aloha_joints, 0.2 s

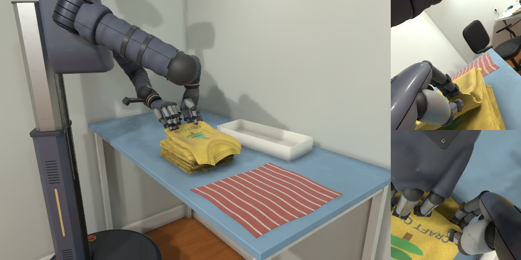R joints 61 20 -87 100 62 -89 -39, 426 -54 113, 30 -53 -79, -38 69 -61, 1, tips 17 44 122, 22 60 126, 4 60 125, -13 54 122, -27 56 109. L joints 29 32 -88 116 -28 -27 62, 323 -106 112, 27 -51 -82, -38 72 -58, 0, tips 15 -44 122, 19 -60 126, 4 -59 125, -13 -52 122, -28 -53 109. Torso joints 803. Base. Camera 252 -1171 442, 15 94 -30, 99 -16 -2
[0.504, 0.555, -1.537, 2.032, -0.483, -0.473, 1.080, 0.00, 0.015, -0.044, 0.122, 0.019, -0.060, 0.126, 0.004, -0.059, 0.125, -0.013, -0.052, 0.122, -0.028, -0.053, 0.109, 1.065, 0.342, -1.511, 1.739, 1.074, -1.547, -0.685, 0.01, 0.017, 0.044, 0.122, 0.022, 0.060, 0.126, 0.004, 0.060, 0.125, -0.013, 0.054, 0.122, -0.027, 0.056, 0.109, 0.803, 0.000, 0.000, 0.000]

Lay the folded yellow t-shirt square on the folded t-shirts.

[0.470, 0.568, -1.515, 2.028, -0.518, -0.443, 1.094, 0.00, 0.019, -0.065, 0.110, 0.019, -0.040, 0.118, 0.004, -0.051, 0.121, -0.013, -0.052, 0.122, -0.028, -0.053, 0.109, 1.062, 0.326, -1.520, 1.733, 1.060, -1.549, -0.672, 0.00, 0.019, 0.067, 0.110, 0.020, 0.043, 0.118, 0.005, 0.051, 0.122, -0.013, 0.054, 0.122, -0.027, 0.056, 0.109, 0.803, 0.000, 0.000, 0.000]
